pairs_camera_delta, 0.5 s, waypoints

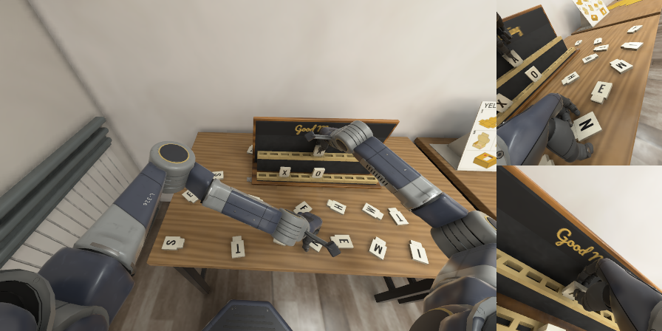R 288 -65 707, 5 52 85, 13 -85 51, 5, tips 15 47 122, 21 66 125, 4 68 126, -10 40 66, -21 39 60. L 213 248 597, 18 78 59, -64 55 -53, 38, tips 15 -10 124, 15 -83 126, 6 -43 74, -10 -41 66, -21 -39 59. Base. Camera 1418, 0 -69 -72

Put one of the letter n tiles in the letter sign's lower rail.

R: position x=+0 y=+2 z=+3 grip=-5 thumb thumb_x=+2 thumb_y=+14 thumb_z=-10 index index_x=+1 index_y=-3 index_z=+0 middle middle_x=+2 middle_y=-4 middle_z=-2 little little_x=+0 little_y=+0 little_z=-1 | L: position x=+0 y=+1 z=+1 rotation rx=-0.1 ry=+0.0 rz=+0.1 grip=+1 thumb thumb_x=-2 thumb_y=+0 thumb_z=+0 index index_x=+0 index_y=-1 index_z=-1 middle middle_x=+0 middle_y=+0 middle_z=+0 ring ring_x=+0 ring_y=+0 ring_z=-1 little little_x=+0 little_y=+1 little_z=-1 | base forward=+0 left=+0 turn_left=+0.0
